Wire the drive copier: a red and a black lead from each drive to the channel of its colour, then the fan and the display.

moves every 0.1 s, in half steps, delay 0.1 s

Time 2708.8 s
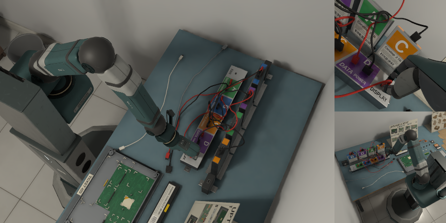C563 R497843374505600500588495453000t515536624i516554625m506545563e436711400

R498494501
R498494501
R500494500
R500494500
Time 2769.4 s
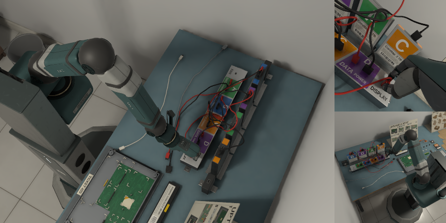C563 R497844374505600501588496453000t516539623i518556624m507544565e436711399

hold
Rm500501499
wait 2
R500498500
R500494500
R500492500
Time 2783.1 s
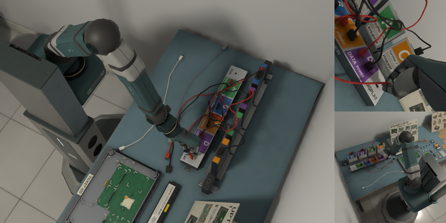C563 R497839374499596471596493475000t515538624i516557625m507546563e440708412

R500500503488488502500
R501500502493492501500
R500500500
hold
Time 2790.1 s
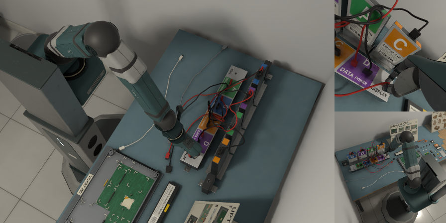C563 R496840375489599508581514442000t515538624i516557625m507546563e439708410

R500500500
hold
hold
R500502500
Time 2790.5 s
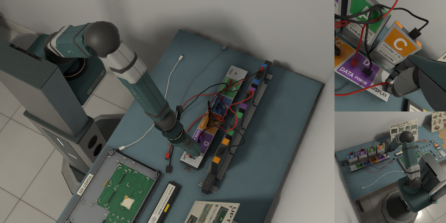C563 R496840375489599508581514442000t515538624i516557625m507546563e439708410

hold
R500504500
R500506500
R500506500
hold
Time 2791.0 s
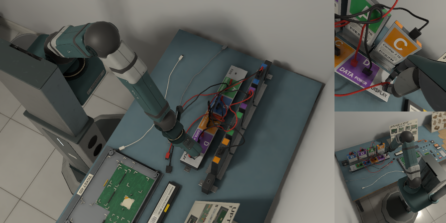C563 R496840375489599508581513442000t515538624i516557625m507546563e440709410

hold
R500502500
R500498500
R500496497
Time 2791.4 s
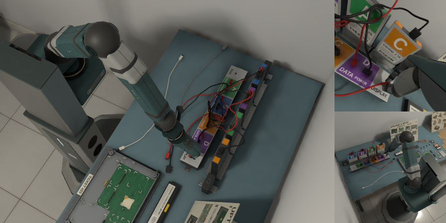C563 R496840375489599508581514442000t515538624i516557625m507546563e439708410

R502496496
R502498496
R500502497
hold
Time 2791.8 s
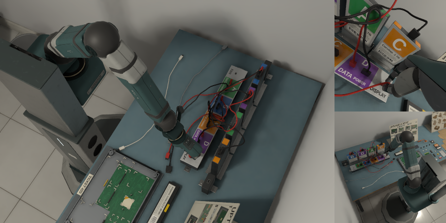C563 R496840374489599508580514442000t515538624i516557625m507546563e439709410

hold
hold
R501502502
hold
R501504502
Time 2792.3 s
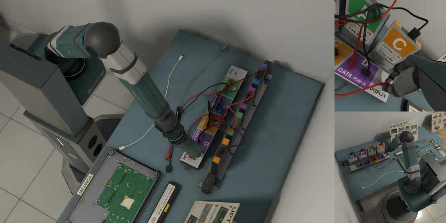C563 R497840375489599508581514442000t515538624i516557625m507546563e440709410

R498504501
hold
hold
R500504500
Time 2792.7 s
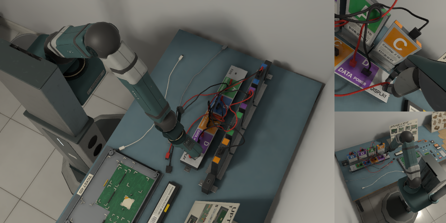C563 R496840375489599508581513442000t515538624i516557625m507546563e440709410

hold
hold
R500500500
R498496501
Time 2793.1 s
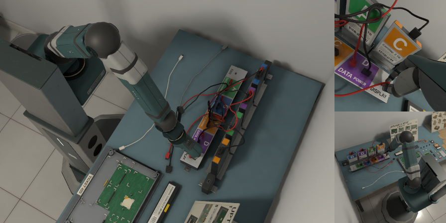C563 R497840375489599508581514442000t515538624i516557625m507546563e440709410

R498496504
R498496507
R499500506
hold
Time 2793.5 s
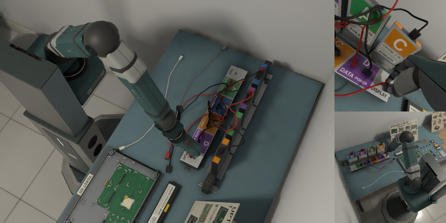C563 R496840376489599508581514442000t515538624i516557625m507546563e439708411

hold
hold
R501502502
hold
R500504500
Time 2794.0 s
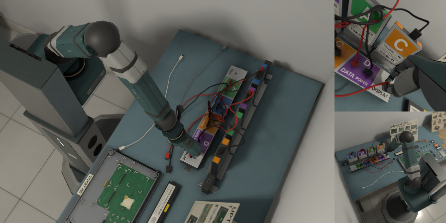C563 R496840376489599509581514442000t515538624i516557625m507546563e440708411

R498506501
hold
R500504500501498502500
R500504500
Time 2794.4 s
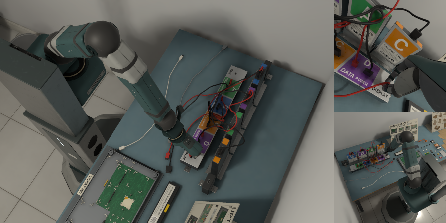C563 R496840376489599508581514443000t515538624i516557625m507546563e440709411

hold
R498504501500500500500
R498502501
R499498498
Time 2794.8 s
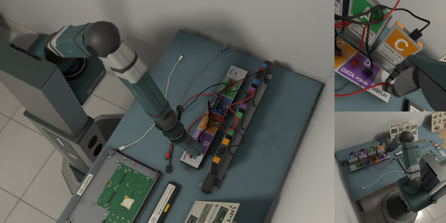C563 R496840376489599508581514443000t515538624i516557625m507546563e440709411

R499496496
R497496493500502500500
R498500494
hold
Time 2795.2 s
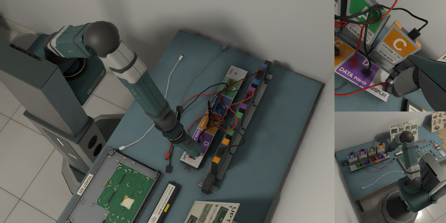C563 R496840375489599509580514442000t515538624i516557625m507546563e439708410

hold
hold
R500502500
hold
R500504500
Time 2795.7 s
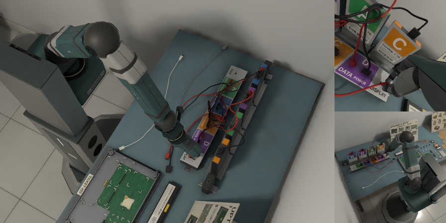C563 R496840375489599509580514442000t515538624i516557625m507546563e439709410

R500506500
hold
hold
R498500501
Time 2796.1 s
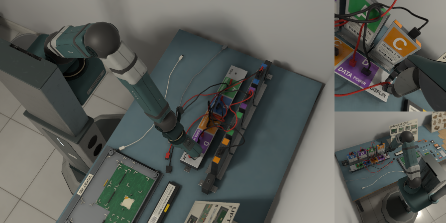C563 R496840374489599508580514442000t515538624i516557625m507546563e439709410

R498496501
R501496504
R503498507500498500500
hold
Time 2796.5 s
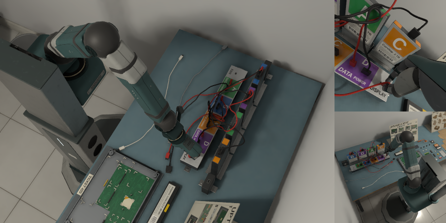C563 R496840375489599509581514442000t515538624i516557625m507546563e439708411

R501502502
hold
hold
hold
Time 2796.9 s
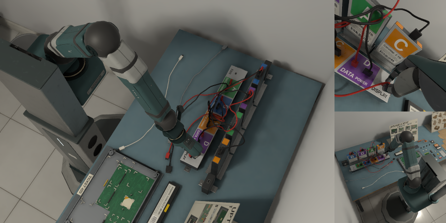C563 R497840376489599508581514443000t515538624i516557625m507546563e440708411

R501500502
R501502502
R501504502
R500504500
R500504500
hold
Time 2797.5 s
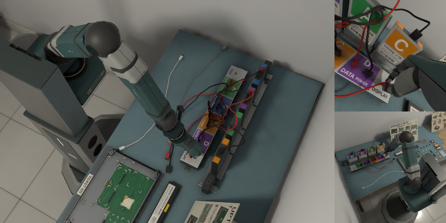C563 R497840376489599508581514443000t515538624i516557625m507546563e440709411

hold
R500500500
R499498498
R499496496
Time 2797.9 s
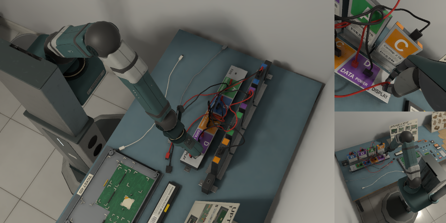C563 R497840376489599508581514443000t515538624i516557625m507546563e440709411

R499496493500502500500
R501500494
R500502497
hold
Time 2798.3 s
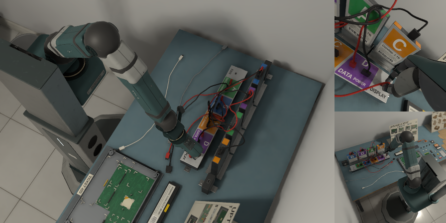C563 R497840375489599509580514442000t515538624i516557625m507546563e440709410

hold
R500502500
hold
R500504500
R500504500
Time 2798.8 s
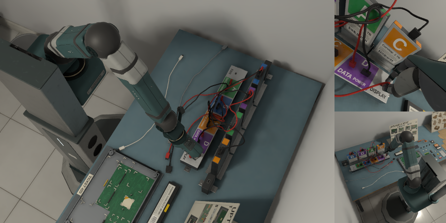C563 R497840374489599509580514442000t515538624i516557625m507546563e440709410

R498504501
hold
hold
R500504500
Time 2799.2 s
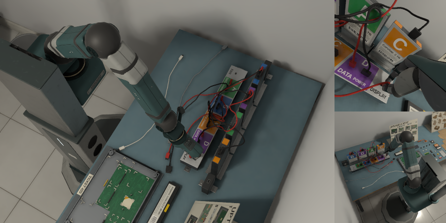C563 R497840374489599508580514442000t515538624i516557625m507546563e440709410

hold
R498506501
hold
hold
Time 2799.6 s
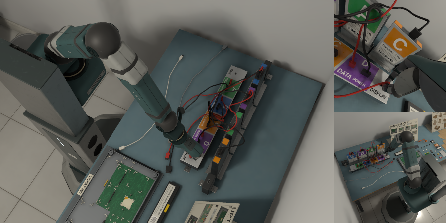C563 R497841375489599508580514442000t515538624i516557625m507546563e440709410

hold
R500504500498494501500
R501504502495490504500
R500504503497490503500
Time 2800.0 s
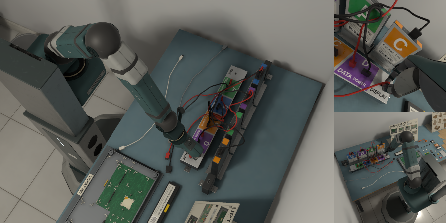C563 R497841374488599507582514444000t515538624i516557625m507546563e440709410

R498504504498494501500
R496504501502504499500
R496504498506514498500
R496504495507518497500
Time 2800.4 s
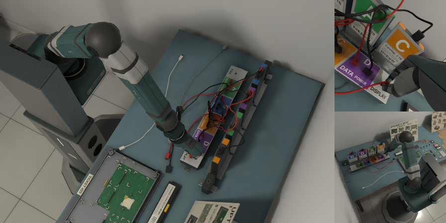C563 R497841375488599507582513445000t515538624i516557625m507546563e440709410

R498504494507516497500
R499504498503504500500
R501504502498494501500
R500504503497492503500
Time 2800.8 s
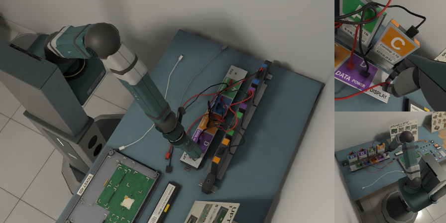C563 R497840374490599510579514440000t515538624i516557625m507546563e440709410

R498504501498494501500
hold
R498504501
hold
